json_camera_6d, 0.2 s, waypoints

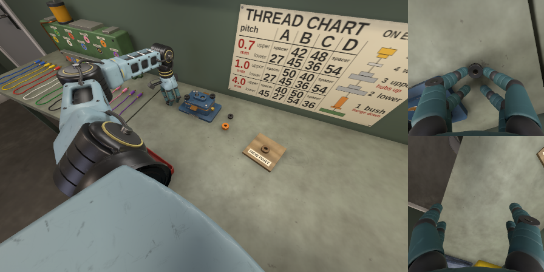R 407 177 173, -1 61 79, -4 -79 61, 112, tips 19 -66 131, 19 66 131, -19 66 131, -19 -66 131. L -161 -181 763, 0 61 79, -60 -63 49, 23, tips 19 18 132, 19 -21 131, -19 -18 131, -19 16 131. Base. Head 47 52. Camera 515, 0 -61 -79
{"right": {"position": [0.407, 0.177, 0.173], "rotation": [-0.999, 0.022, -0.034, -0.038, -0.790, 0.612], "gripper": 0.112, "thumb": [0.019, -0.066, 0.131], "index": [0.019, 0.066, 0.131], "middle": [-0.019, 0.066, 0.131], "ring": [-0.019, -0.066, 0.131]}, "left": {"position": [-0.161, -0.181, 0.763], "rotation": [-0.798, 0.479, -0.366, -0.603, -0.633, 0.486], "gripper": 0.023, "thumb": [0.019, 0.018, 0.132], "index": [0.019, -0.021, 0.131], "middle": [-0.019, -0.018, 0.131], "ring": [-0.019, 0.016, 0.131]}, "base": [0.000, 0.000, 0.000], "head": [0.816, 0.916]}

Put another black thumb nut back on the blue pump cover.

{"right": {"position": [0.407, 0.177, 0.173], "rotation": [-0.999, 0.022, -0.034, -0.038, -0.790, 0.612], "gripper": 0.112, "thumb": [0.019, -0.066, 0.131], "index": [0.019, 0.066, 0.131], "middle": [-0.019, 0.066, 0.131], "ring": [-0.019, -0.066, 0.131]}, "left": {"position": [-0.161, -0.181, 0.763], "rotation": [-0.798, 0.479, -0.366, -0.603, -0.632, 0.487], "gripper": 0.026, "thumb": [0.019, 0.020, 0.131], "index": [0.019, -0.022, 0.131], "middle": [-0.019, -0.014, 0.132], "ring": [-0.019, 0.010, 0.131]}, "base": [0.000, 0.000, 0.000], "head": [0.816, 0.916]}
